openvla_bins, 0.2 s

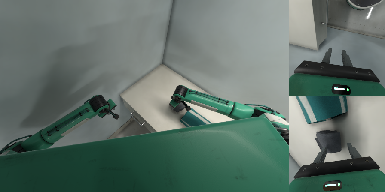R 241 70 821, 12 43 90, -75 63 -20, 71. L -228 101 724, -3 29 96, -72 66 -22, 34. Base. Camera 1610, 0 -53 -85

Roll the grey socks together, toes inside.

129 131 136 130 130 127 157 128 128 128 128 128 128 80 128 128 128
